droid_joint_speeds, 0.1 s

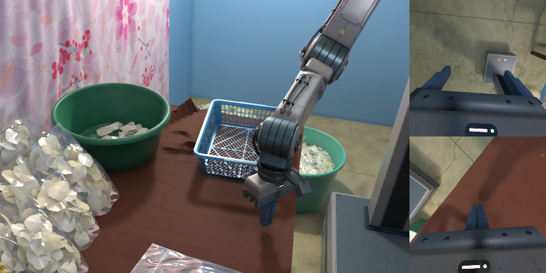R joints 30 22 58 19 -90 -60, 632 -470 29, 0 0 -100, 75 -67 0, 0. L joints -23 143 123 125 -43 29, 451 378 406, 0 0 -100, 0 -100 0, 110. Torso joints 879. Camera 1410 -469 728, -82 -15 -55, -22 98 5

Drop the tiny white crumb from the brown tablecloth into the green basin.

[0.00, 0.02, 0.11, 0.02, -0.11, 0.03, 0.99, 0.00, 0.00, 0.00, 0.00, 0.00, 0.00, 0.00, 0.000]
